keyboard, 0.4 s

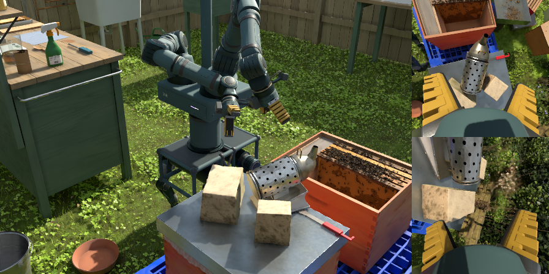R 85 726 1388, 5 42 -90, 16 -90 -41, 87. L 221 623 1256, 43 90 2, 34 -14 -93, 87. Camera 1620, -1 48 88, 100 2 0

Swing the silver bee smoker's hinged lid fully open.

L> d3 f3 s3 i1
